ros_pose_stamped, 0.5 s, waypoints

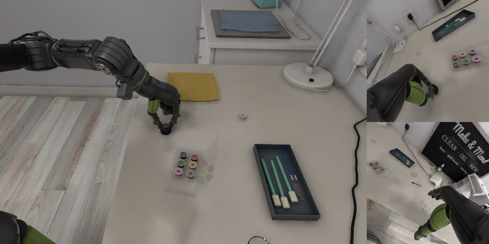R 398 -55 215, 0 0 -100, 100 0 0, 96, tips 15 -12 123, 21 106 124, 4 106 125, -13 107 122, -28 104 102. L 500 366 28, 2 -1 -100, -98 -22 -2, 7, tips 16 -30 124, 16 -60 126, 7 -44 69, -10 -41 61, -22 -40 55. Camera 544 -120 465, 0 75 -66, 100 1 2
right_pose: {position: {x: 0.3977, y: -0.0555, z: 0.2150}, orientation: {x: -0.708, y: -0.707, z: 0.001, w: 0.000}}
right_gripper: {position: 0.0960}
right_thumb: {thumb_x: 0.0149, thumb_y: -0.0120, thumb_z: 0.1231}
right_index: {index_x: 0.0211, index_y: 0.1056, index_z: 0.1242}
right_middle: {middle_x: 0.0039, middle_y: 0.1063, middle_z: 0.1253}
right_ring: {ring_x: -0.0125, ring_y: 0.1067, ring_z: 0.1216}
right_little: {little_x: -0.0282, little_y: 0.1044, little_z: 0.1022}
left_pose: {position: {x: 0.5004, y: 0.3656, z: 0.0284}, orientation: {x: -0.780, y: 0.626, z: -0.010, w: 0.002}}
left_gripper: {position: 0.0073}
left_thumb: {thumb_x: 0.0156, thumb_y: -0.0297, thumb_z: 0.1244}
left_index: {index_x: 0.0157, index_y: -0.0599, index_z: 0.1260}
left_middle: {middle_x: 0.0066, middle_y: -0.0443, middle_z: 0.0689}
left_ring: {ring_x: -0.0103, ring_y: -0.0408, ring_z: 0.0610}
left_little: {little_x: -0.0217, little_y: -0.0404, little_z: 0.0551}

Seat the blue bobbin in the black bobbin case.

right_pose: {position: {x: 0.3978, y: -0.0557, z: 0.2150}, orientation: {x: -0.708, y: -0.707, z: 0.001, w: 0.000}}
left_pose: {position: {x: 0.4999, y: 0.3656, z: 0.0291}, orientation: {x: -0.782, y: 0.624, z: -0.010, w: 0.002}}
left_gripper: {position: 0.0110}
left_thumb: {thumb_x: 0.0154, thumb_y: -0.0262, thumb_z: 0.1244}
left_index: {index_x: 0.0155, index_y: -0.0631, index_z: 0.1260}
left_middle: {middle_x: 0.0065, middle_y: -0.0442, middle_z: 0.0691}
left_ring: {ring_x: -0.0100, ring_y: -0.0406, ring_z: 0.0613}
left_little: {little_x: -0.0214, little_y: -0.0404, little_z: 0.0549}
